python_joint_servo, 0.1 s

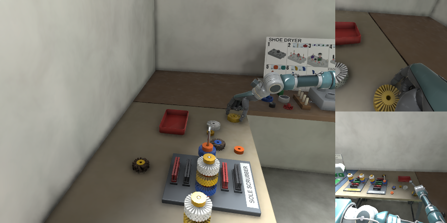R joints 119 103 -126 103 61 -46 66, 465 -527 24, 27 26 -93, 68 -73 0, 44, tips 15 7 124, 15 88 126, 6 43 74, -10 40 66, -22 39 59. Torso joints 594. Base. Camera 649 488 538, 12 -88 -45, -99 -13 1
arm.servo_j([2.076, 1.803, -2.194, 1.801, 1.058, -0.811, 1.158])
arm.gripper.move(0.044)
arm.move_thumb(0.015, 0.007, 0.124)
arm.move_index(0.015, 0.088, 0.126)
arm.move_middle(0.006, 0.043, 0.074)
arm.move_ring(-0.010, 0.040, 0.066)
arm.move_little(-0.022, 0.039, 0.059)
torso.move(0.594)
base.move(0.000, 0.000, 0.000)

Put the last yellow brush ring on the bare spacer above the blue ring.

arm.servo_j([2.033, 1.794, -2.179, 1.797, 1.052, -0.785, 1.178])
arm.gripper.move(0.038)
arm.move_thumb(0.015, 0.011, 0.124)
arm.move_index(0.015, 0.084, 0.126)
arm.move_little(-0.021, 0.039, 0.059)
